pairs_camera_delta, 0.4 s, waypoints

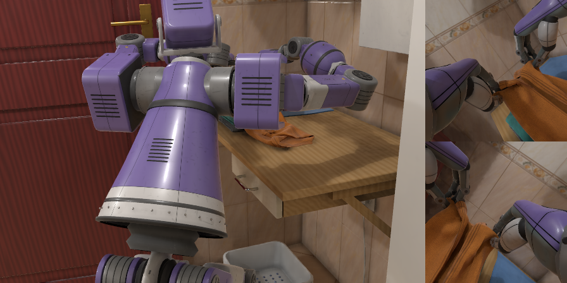R 175 -243 1600, -24 68 69, -50 -70 51, 2, tips 15 42 123, 20 59 126, 3 59 125, -12 52 122. L 61 -224 1561, 10 63 77, -8 78 -62, 1, tips 16 -42 123, 21 -59 125, 4 -58 125, -12 -53 121. Base. Camera 1268, -5 -94 -33

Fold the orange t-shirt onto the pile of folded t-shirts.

R: position x=-15 y=+15 z=+34 rotation rx=-2.2 ry=+0.9 rz=-1.5 grip=-2 thumb thumb_x=+3 thumb_y=+18 thumb_z=-8 index index_x=-1 index_y=-15 index_z=-6 middle middle_x=+1 middle_y=-6 middle_z=-3 ring ring_x=+0 ring_y=+0 ring_z=+0 | L: position x=-16 y=+15 z=+35 rotation rx=-3.2 ry=+0.1 rz=+0.3 grip=-1 thumb thumb_x=+1 thumb_y=-17 thumb_z=-7 index index_x=-1 index_y=+13 index_z=-5 middle middle_x=+0 middle_y=+7 middle_z=-3 ring ring_x=+0 ring_y=+0 ring_z=+0 | base forward=+0 left=+0 turn_left=+0.0
